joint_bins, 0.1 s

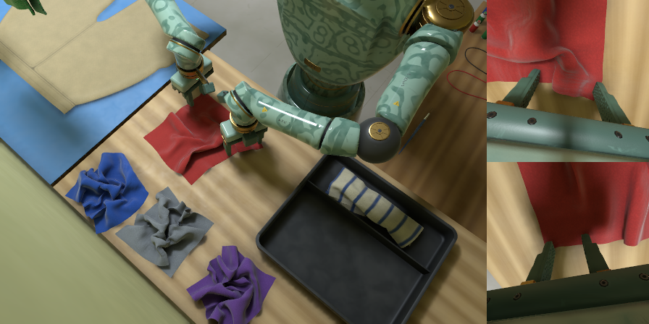R joints 94 46 -92 115 111 -100 11, 467 -185 25, 0 2 -100, 100 -1 0, 41. L joints 96 14 -96 92 112 -99 -6, 494 14 14, 0 1 -100, -90 43 0, 80. Torso joints 214. Base. Camera 856 305 933, -32 -26 -91, -65 76 1

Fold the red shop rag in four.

128 128 128 129 128 128 128 95 129 127 128 128 131 127 129 184 128 128 128 128
